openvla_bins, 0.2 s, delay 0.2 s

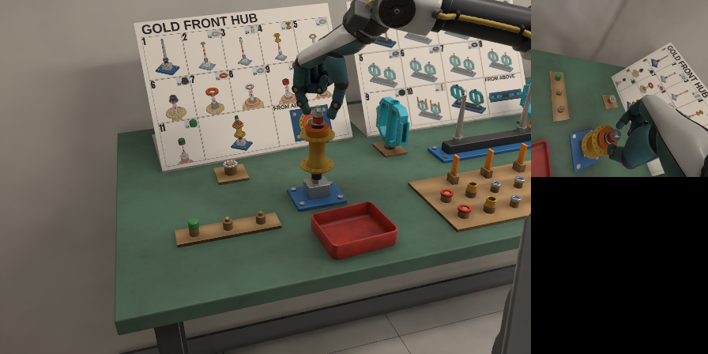R 87 -110 779, 4 87 50, -87 -21 43, 15, tips 15 26 125, 15 69 126, 6 43 71, -10 41 64, -22 40 57. Base. Camera 458, -4 -87 -50

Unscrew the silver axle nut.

128 128 128 130 198 168 39 128 128 128 128 128 128 128 129 129 128 128 128 128 128 128 128 128 128
